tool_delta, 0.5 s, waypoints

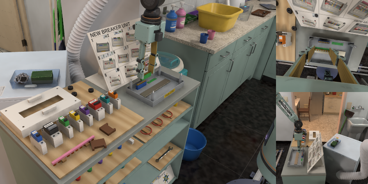R 72 563 1040, -1 100 -1, 65 2 76, 68. Base. Camera 1511, 3 55 83, 100 -6 0

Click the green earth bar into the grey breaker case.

R526591532499500501486 B500500500
